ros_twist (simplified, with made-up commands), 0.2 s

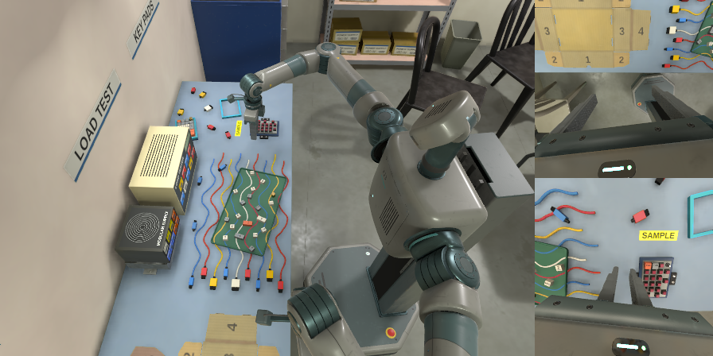R 481 -521 60, 0 -1 -100, -29 -96 1, 26. L 429 336 274, 0 0 -100, 0 -100 0, 128. Base. Camera 512 476 1119, -5 -58 -81, -100 10 -1

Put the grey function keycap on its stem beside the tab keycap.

right_twist: {linear: {x: 0.012, y: 0.226, z: -0.003}, angular: {x: 0.02, y: 0.00, z: -0.37}}
right_gripper: {position: 0.026}
left_twist: {linear: {x: 0.004, y: 0.000, z: -0.001}, angular: {x: 0.00, y: 0.00, z: 0.00}}
left_gripper: {position: 0.128}
cmd_vel: {linear: {x: 0.000, y: 0.000}, angular: {z: 0.00}}
